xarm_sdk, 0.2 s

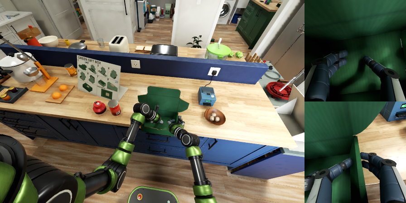R 578 -90 958, 81 -4 -58, -7 -100 -3, 14, tips 0 -13 140, 12 18 143, -12 19 144. L 579 53 933, 38 -3 -92, -27 -96 -8, 37, tips 0 27 145, 12 -26 146, -12 -27 147. Base. Head 8 50. Camera 105 9 1711, 64 9 -77, 14 -99 0
right.set_servo_cartesian([578.2, -89.5, 958.4, -177.2, -54.6, -6.4])
right.set_gripper_position(93)
right.move_thumb(0.0, -12.5, 139.7)
right.move_index(11.5, 17.8, 143.4)
right.move_middle(-11.5, 19.1, 143.7)
left.set_servo_cartesian([578.9, 52.7, 932.6, -175.1, -21.9, -17.8])
left.set_gripper_position(249)
left.move_thumb(0.0, 27.3, 145.4)
left.move_index(11.5, -26.1, 146.4)
left.move_middle(-11.5, -27.5, 147.0)
base.move(0.0, 0.0, 0.0)
head.move(8.0, 50.0)

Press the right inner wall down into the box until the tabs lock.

right.set_servo_cartesian([588.1, -89.8, 944.5, -187.7, -43.9, 1.3])
right.set_gripper_position(83)
right.move_thumb(0.0, -16.9, 143.4)
right.move_index(11.5, 14.2, 144.1)
right.move_middle(-11.5, 16.0, 144.3)
left.set_servo_cartesian([577.7, 52.8, 924.9, -174.9, -21.3, -18.0])
left.set_gripper_position(299)
left.move_thumb(0.0, 35.6, 146.8)
left.move_index(11.5, -26.3, 146.9)
left.move_middle(-11.5, -26.7, 146.9)
